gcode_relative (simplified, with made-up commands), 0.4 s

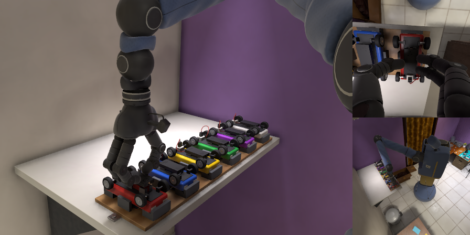R 417 -519 881, -1 1 -100, 65 76 0, 24, tips 0 -26 159, 15 21 161, -15 21 161. Base. Camera 356 109 1231, -4 -95 -31, -100 3 3

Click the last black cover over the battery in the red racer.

G91 G1 X0.5 Y-0.2 Z-8.1 A0.0 B0.0 C0.0 S9.5
